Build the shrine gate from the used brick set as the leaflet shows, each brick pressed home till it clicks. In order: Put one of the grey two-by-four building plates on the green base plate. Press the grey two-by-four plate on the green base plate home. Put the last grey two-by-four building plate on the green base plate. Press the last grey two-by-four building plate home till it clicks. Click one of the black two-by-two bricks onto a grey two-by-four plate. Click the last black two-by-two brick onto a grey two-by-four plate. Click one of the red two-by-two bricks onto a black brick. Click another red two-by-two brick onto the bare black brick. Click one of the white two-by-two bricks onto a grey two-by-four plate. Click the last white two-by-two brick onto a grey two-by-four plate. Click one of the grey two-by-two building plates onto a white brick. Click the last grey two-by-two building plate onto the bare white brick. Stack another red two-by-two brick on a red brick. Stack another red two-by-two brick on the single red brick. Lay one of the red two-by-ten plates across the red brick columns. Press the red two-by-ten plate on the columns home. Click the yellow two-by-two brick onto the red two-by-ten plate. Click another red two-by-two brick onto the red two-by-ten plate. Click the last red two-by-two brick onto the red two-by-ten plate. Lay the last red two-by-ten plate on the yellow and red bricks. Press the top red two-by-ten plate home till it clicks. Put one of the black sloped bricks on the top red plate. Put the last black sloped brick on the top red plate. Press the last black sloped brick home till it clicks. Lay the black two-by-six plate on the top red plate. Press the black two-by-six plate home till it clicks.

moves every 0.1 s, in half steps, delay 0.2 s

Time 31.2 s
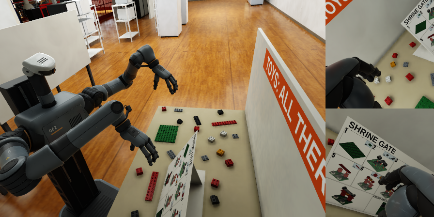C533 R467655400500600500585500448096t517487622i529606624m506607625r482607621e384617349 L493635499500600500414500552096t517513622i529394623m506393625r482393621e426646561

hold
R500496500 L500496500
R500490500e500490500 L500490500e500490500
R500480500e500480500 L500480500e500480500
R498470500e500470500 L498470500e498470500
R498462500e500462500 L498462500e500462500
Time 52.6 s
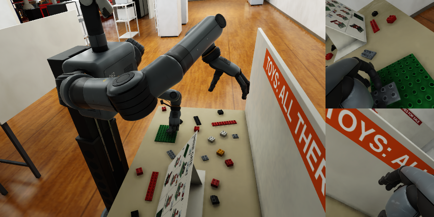C533 R553595412500600500592500461096t517487622i529606623m506607625r482607621e479558348 L499709496491600505507496600014t517475608i526434609m506455564r486457556e427633531

L500508498
L500510498
L500512500
L500512502
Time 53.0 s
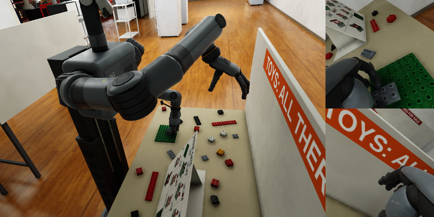C533 R553595412500600500592500461096t517487622i529606623m506607625r482607621e479558348 L499711496491600504507496600014t517475608i526434609m506455564r486457556e427633531

L500512500
L500508500
L500506500
hold
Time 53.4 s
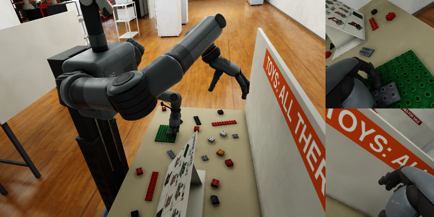C533 R553595412500600500592500461096t517487622i529606623m506607625r482607621e479558348 L499713496491600504507496600014t517475608i526434609m506455564r486457556e427633531

hold
L500502500t500496498i499504499
L500498500t500499500i500502500
L500488500t500501500i500499500
L500480500500502500500t500502500
L498484500498514500500t500503500i500497500
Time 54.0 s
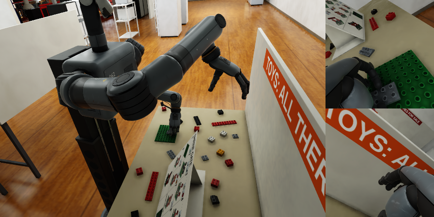C533 R553595412500600500592500461096t517487622i529606623m506607625r482607621e479558348 L499713496491600504507496600014t517475608i526434609m506455564r486457556e428634531

L498494500496528499500t500496500i500503501m500501511r500502510e519502514
L498500500496534497500i499505500
L500500500498536498500
L500500500498536498500t500497500i499505500r500500503
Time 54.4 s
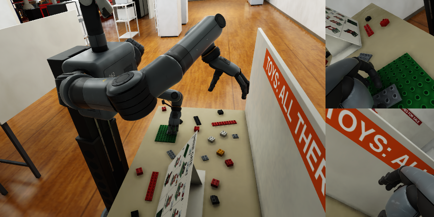C533 R553595412500600500592500461096t517487622i529606623m506607625r482607621e479558348 L499710496493600504520498598014t517475608i526434609m506456569r487459562e429633533

L500500500496534497500i499505500m500500501
L498500500496534497500t500498500i499505500
L498498500496534497500t500497500i499505500
L498500500496534499500t500497500i500505500
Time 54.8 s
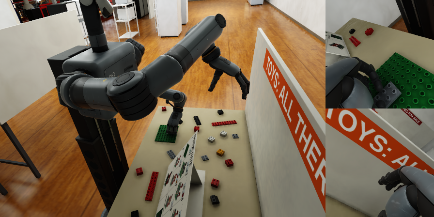C533 R553595412500600500592500461096t517487622i529606623m506607625r482607621e479558348 L499710496496600504545499589006t517471608i525441609m506456575r487459567e435633537

L498500502496534499500t500496500i500505500
L498500500496536497500t500496500i500505500e525502509
L498500500498536498500t500495500
L498500500498534498500t500495499
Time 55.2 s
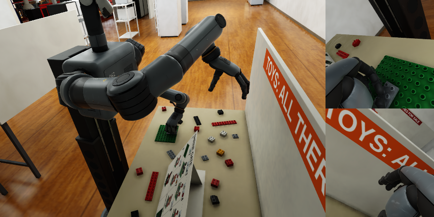C533 R553595412500600500592500461096t517487622i529606623m506607625r482607621e479558348 L499710496498600502566500575000t517467608i524447609m506456575r487459567e442633541

L498500502496532497500t500495499
L500504500498520498500t500495500
L500508500t500495500
L498514500500500500500t500499499i500502499
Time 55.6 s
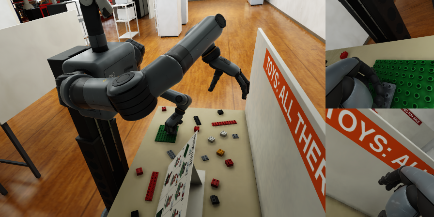C533 R553595412500600500592500461096t517487622i529606623m506607625r482607621e479558348 L498710496500600500583500556000t517462608i524449609m506456575r487459567e447633543

L498516500t501499498i500503498m500500498r500500498
L498522502t501493496i499508495m500500497r500500497
L498526502t502487494i499512493m500500497
L499528504t503485493i499513492m500500497r500500497
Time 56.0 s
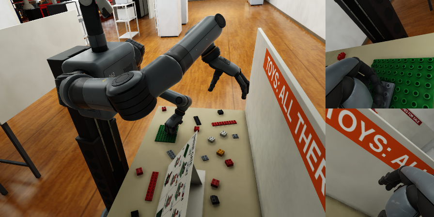C533 R553595412500600500592500461096t517487622i529606623m506607625r482607621e479558348 L498712496501600500583499556000t517461606i524450607m506456574r487459566e448633543

L499530504m500500497r500500497
L501530506m500500497r500500497
L503530507t505489496m500500497r500500497
Lt505492498i500508497m500500497
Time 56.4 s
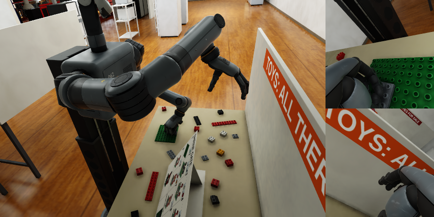C533 R552595411501600500592499461096t517487622i529606623m506607625r482607621e479558348 L498713496500600500583500555000t514457604i524453605m506456570r487459562e448633543

Lt504495499i499506498m500500497r500499498
L503526507t504498501i500503500m500500499
L501512504t504500502i500501502m500500501r500499501
L500494502m500500503r500500502
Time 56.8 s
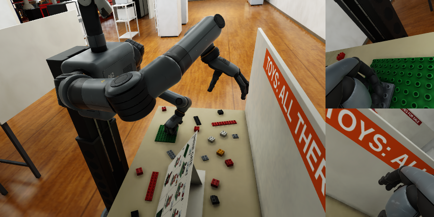C533 R552595411501600500592499461096t517487622i529606623m506607625r482607621e479558348 L498713496500600500583500555000t514458604i524453605m506456566r487459559e448633543

L498482500t504498501r500501503
L498472498i500502499m500500502e490496500
L497466495t501502501i500496500m500500502r500500502
L498466489t501514501i502483501m500500504r500500503
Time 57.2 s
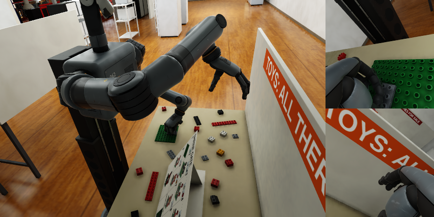C533 R553595412500600500592500461096t517487622i529606623m506607625r482607621e479558348 L498710496500600500583500556000t516460607i524451608m506456569r487459561e447633543

L502470472t501520500i502479501m500500505r500501505
L504476450t501518501i502479500m500500504
L507486428t500511501r500500502
L505494415t500505500
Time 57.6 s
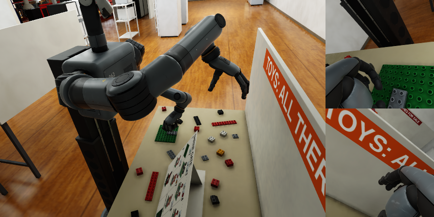C533 R553595412500600500592500461096t517487622i529606623m506607625r482607621e479558348 L498704491501600500583499556014t517475608i526433609m506456573r487460566e446632543

L504498411e527534457
L503500415e524532454
L503502425
L504502433
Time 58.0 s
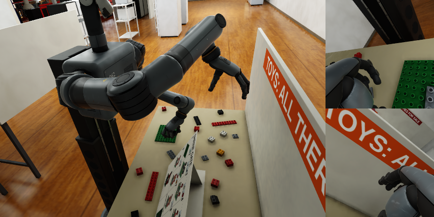C533 R553595412500600500592500461096t517487622i529606623m506607625r482607621e479558348 L499702474500600500583499556025t517482608i527425609m506456575r487460567e452638537

L503506446
L503510458500498500500
L502514472
L501516484
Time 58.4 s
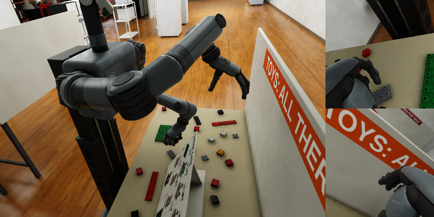C533 R553595412500600500592500461096t517487622i529606623m506607625r482607621e479558348 L500703460500600500583499556026t517482608i527425609m506456575r487460567e457643529

L499512494
hold
hold
hold
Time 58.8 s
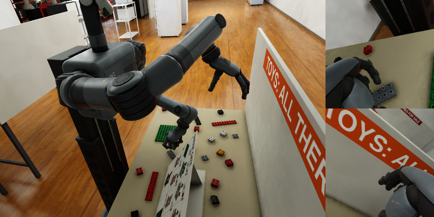C533 R553595412500600500592500461096t517487622i529606623m506607625r482607621e479558348 L500706457500600500583499556026t517482608i527425609m506456575r487460567e459644526

L495506493
L491514486
L486522479500498500500
L485526476
L488526481498498500500
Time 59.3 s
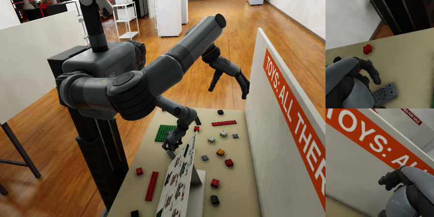C533 R553595412500600500592500461096t517487622i529606623m506607625r482607621e479558348 L499708455500600501582499557026t517483608i527425609m506456575r487460567e459645525

L490524488t500498500i500503500
L493522492i500502500e494504489
L497522495t501495499i500504499m500500498r500500498
L500518500t500500499i500501500m500500501r500501500
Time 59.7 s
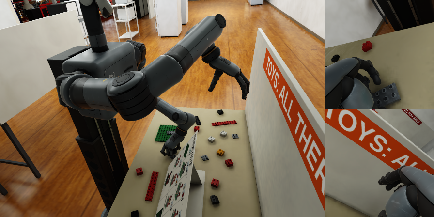C533 R553595412500600500592500461096t517487622i529606623m506607625r482607621e479558348 L496713451500600500582500557024t517482608i526426609m506456575r487460567e458646523

L500512500t500498500i500503500m500500499r500500499
L500506500t500501500i500500501m500500501r500500501
Li500499501
Lt500499501i500502501
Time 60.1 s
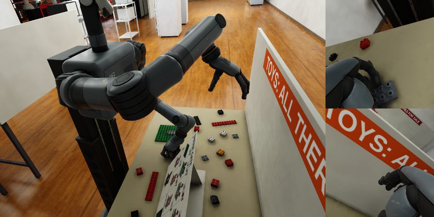C533 R553595412500600500592500461096t517487622i529606623m506607625r482607621e479558348 L496716451500600500582500557021t518480607i526429608m506456574r487460566e458646522

Lt500496501i500504501
hold
Lt500496500i500505500
Lt500497500i500505500
Lt500501500i500501500
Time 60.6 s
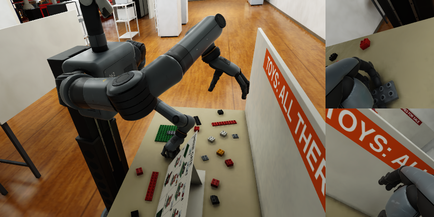C533 R553595412500600500592500461096t517487622i529606623m506607625r482607621e479558348 L496716451500600500582500557017t518478607i526432609m506456575r487460567e458646522

Lt500498499i500502499m500500498r500500498
Lt500495499i500504498m500500497r500500497
Lm500500497
Lt500495499i499506498m500500497r500500497
Lm500500497r500500497
Lm500500497r500500497
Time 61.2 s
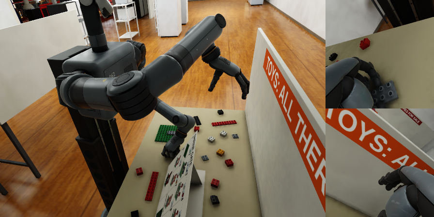C533 R553595412500600500592500461096t517487622i529606623m506607625r482607621e479558348 L496716451501600500582500557014t518476607i526433608m506456572r487460564e458646522

hold
L498502500m500500497r500500497
L498488502
L497470504502498502500
L496456520502490502500m500500497r500499498
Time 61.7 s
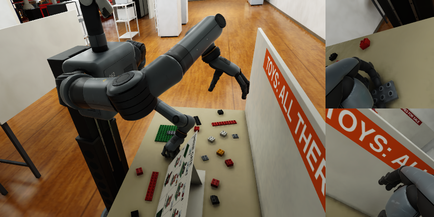C533 R553595412500600500592500461096t517487622i529606623m506607625r482607621e479558348 L496716451501600500582500558014t517475607i526433608m506456568r487460560e458646522

L489454541502478500500
L482468568502464500500e424472541
L478484587504452503500m500499499r500498499e404462539
L476494595504446503500e399452534
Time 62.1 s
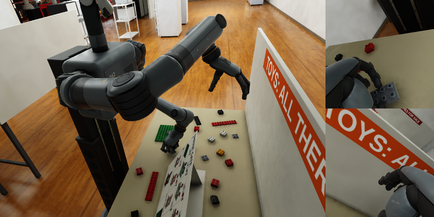C533 R553595411500600500592500461096t517487622i529606623m506607625r482607621e479558348 L495708455500600501577500564014t517475608i526433608m506456564r487459557e453644526

L477498593504444503500e401448522
L479502592503444505500e406448511
L479502590503446505500e416450501
L481500580504454503500
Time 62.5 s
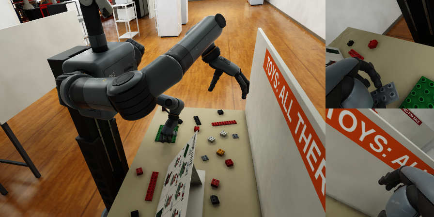C533 R553595412500600500592500461096t517487622i529606623m506607625r482607621e479558348 L490706475497600502548499588014t517475608i526433608m506455563r486457556e432634533

L483502572504462503500
L486506558502472502500
L488510547502480502500
L492516531
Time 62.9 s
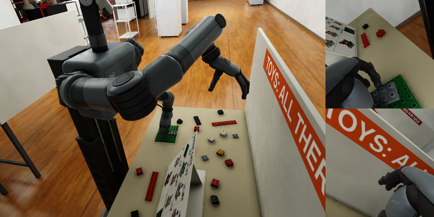C533 R553595412500600500592500461096t517487622i529606623m506607625r482607621e479558348 L486706492494600502514499599014t517475608i526433608m506455563r486457556e417625533

L496518518
L498512508500500500500
hold
hold
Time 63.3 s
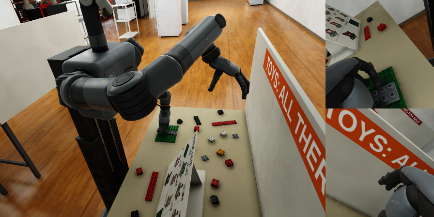C533 R553595412500600500592500461096t517487622i529606623m506607625r482607621e479558348 L484709500493600502505498600014t517475608i526433608m506455563r486457556e414622533

hold
L500504500
L500508500500502498500
L498510500
L498508500502502498500t502495498
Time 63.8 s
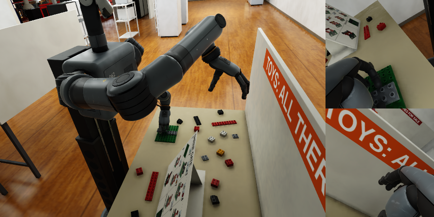C533 R553595412500600500592500461096t517487622i529606623m506607625r482607621e479558348 L483710500492600502505498600014t517475608i526433608m506455563r486457556e414623533

L500510500
L500510500
L500508500
L500506500
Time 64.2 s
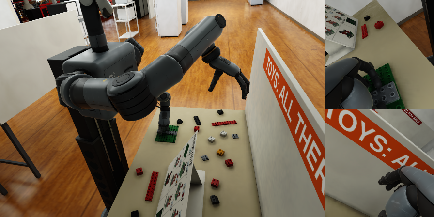C533 R553595412500600500592500461096t517487622i529606623m506607625r482607621e479558348 L483712500494600503506497600014t517475608i526433608m506455563r486457556e415623533

hold
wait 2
L500500500
L500494500
L500494500500502500500
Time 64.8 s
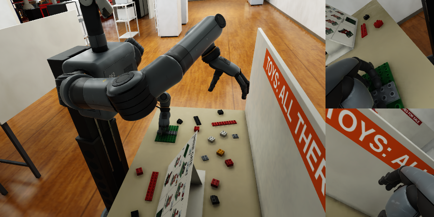C533 R553595412500600500592500461096t517487622i529606623m506607625r482607621e479558348 L483713500494600503506497600014t518475607i526433608m506455563r486457556e415623533

L500498500500504500500
L500502500e503504496
Le501504494
L502504500
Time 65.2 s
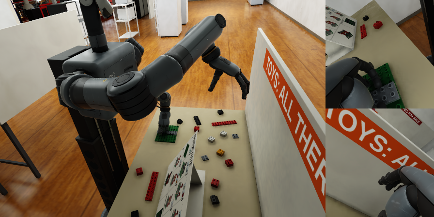C533 R553595412500600500592500461096t517487622i529606623m506607625r482607621e479558348 L483712500494600504508497600014t518475608i526433608m506455563r486457556e415623533

L502506500
L500504500
L500504500
hold
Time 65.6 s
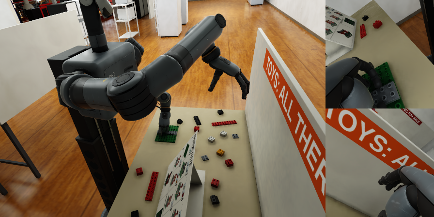C533 R553595412500600500592500461096t517487622i529606623m506607625r482607621e479558348 L483713500494600503508497600014t518475608i526433608m506455563r486457556e415624533

hold
L500502500t501497499i500505499
L500498500t500499500i500502500
L500488500t500501500i500499500
L500478500498502500500t500502500i500498500
L498482500498514500500t500503500i500497499
L498494500498528500500t500497500i500503501m500501511r500503511
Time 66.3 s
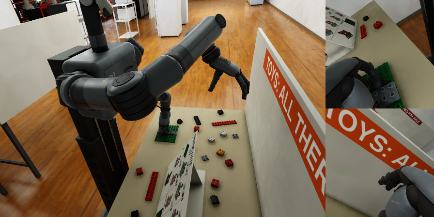C533 R553595412500600500592500461096t517487622i529606623m506607625r482607621e479558348 L484711500494600503508497600015t518476608i526433609m506455563r486457556e415623533

L500500498498534498500t500495500
L500500500498534498500
L498500500498534498500t500497500i500505500
L498500500498534500500t500498500i500506500m500500501e529506516
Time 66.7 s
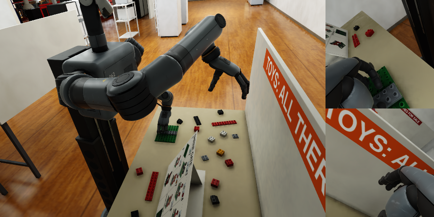C533 R553595412500600500592500461096t517487622i529606623m506607625r482607621e479558348 L483710500496600503528498596011t518474608i526435609m506456573r487460566e419623537

L498500500498534500500t500498500i500506500
L498500500496536497500t500498500i500506500
L498500500496536497500t500497500i500506500
L498500500498534500500t500497500i500506500
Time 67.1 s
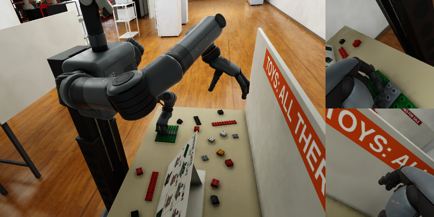C533 R553595412500600500592500461096t517487622i529606623m506607625r482607621e479558348 L483710500497600503551499586005t518471608i525441610m506456575r487460567e425624541

L498500500498532500500t500496499i500506499
L498500500498534498500t500496499
L498500500498534498500t500496500
L500500500498532500500t500496500e525506509
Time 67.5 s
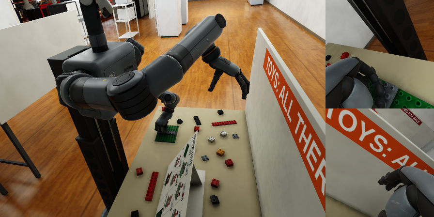C533 R553595412500600500592500461096t517487622i529606623m506607625r482607621e479558348 L483710500499600501571500570000t518467608i524449609m506456575r487460567e431624546

L500504500498520500500t500496500
L500508500t500495500
L498512500t500495500
L498512500t500500499
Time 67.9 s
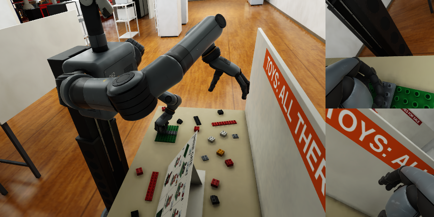C533 R553595412500600500592500461096t517487622i529606623m506607625r482607621e479558348 L483711500500600500583500556000t518463608i524450609m506456575r487460567e436625548

L496516501t500497498i499505498m500500499r500500499
L496522501t501491495i499510494m500500497r500500497
L498524502t503485492i499513491
L498524502m500500497r500500497
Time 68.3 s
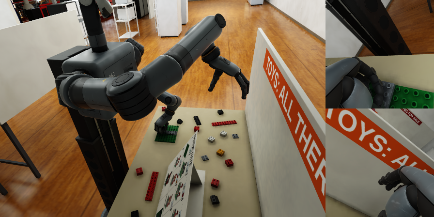C533 R553595412500600500592500461096t517487622i529606623m506607625r482607621e479558348 L483712500500600500583500555000t517461606i524451607m506456574r487460566e437625547

Lt503486494m500500497r500500497
L499522504i499511493m500500497r500500497
Lt504487495m500500497r500500497
Li499510494m500500497r500500497
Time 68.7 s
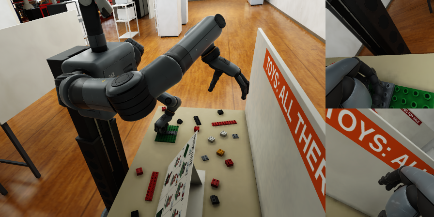C533 R552595411500600500592500461096t517487622i529606623m506607625r482607621e479558348 L482713499500600500583500555000t515459604i524453605m506456570r487460562e437625547

L501518504m500500497
L502506502m500500497r500499498
L500494500m500500497r500499498
L498482500t505488495m500499498
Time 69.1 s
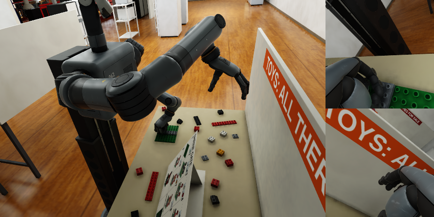C533 R553595411500600500592500461096t517487622i529606623m506607625r482607621e479558348 L482713499499600500583501556000t514458604i524453605m506456566r487460559e437626547

L498470500r500499499
L500466500t504497499i500502497m500500502r500500502
L508466502500498500500t501513502i501487501m500501507r500501505
L528470512500494500500t500522502i502477502m500500508r500500507e500500500
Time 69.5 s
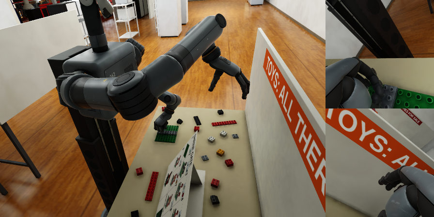C533 R553595412500600500592500461096t517487622i529606623m506607625r482607621e479558348 L482708499500600500583500556000t514457605i524453607m506455564r487459557e436624548

L548476522498488500500t500521502i502476502m500500506r500501506
L569486531496480499500t502514501i502484501m500500505r500500505
L586494538496474497500t502507500
L597498545496468497500
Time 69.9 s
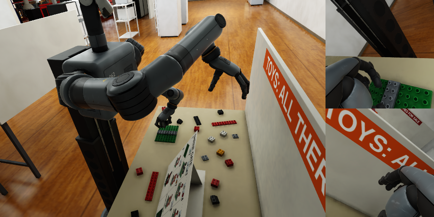C533 R553595412500600500592500461096t517487622i529606623m506607625r482607621e479558348 L489702503500600499579500561019t515478608i526429609m506456572r487460565e436623549

L606498549495462497500
L610500550495458495500
L612500550495456495500
L610498550495454493500
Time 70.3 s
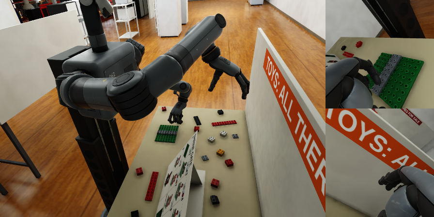C533 R553595412500600500592500461096t517487622i529606623m506607625r482607621e479558348 L511702512503600496561502579026t517483607i527425609m506456575r487459567e444628548

L610498551497454493500
L610498551497454493500
L610498550498452491500
L610500550498452491500
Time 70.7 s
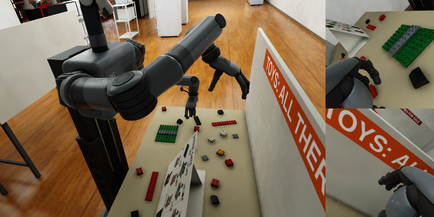C533 R553595412500600500592500461096t517487622i529606623m506607625r482607621e479558348 L535702523508599494531503595026t517483607i527425609m506456575r487459567e456632546

L608500549500454492500
L604498548502460492500
L599498545502464492500
L588498541501468494500
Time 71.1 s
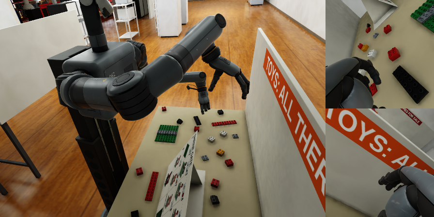C533 R553595412500600500592500461096t517487622i529606623m506607625r482607621e479558348 L558702533515599496498504600026t517483607i527425609m506456575r487459567e469634543

L580500537501472494500
L571500531503478495500
L562502527503484496500
L548506522503488496500
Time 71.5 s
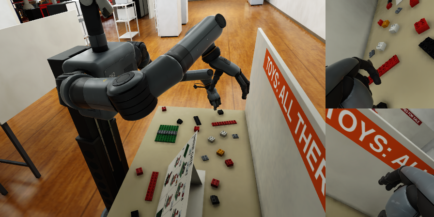C533 R553595412500600500592500461096t517487622i529606623m506607625r482607621e479558348 L577702542519598500476505597026t517483607i527425609m506456575r487459567e484632540

L541508521503490496500
L526514514500494498500
L515516507
L505510503
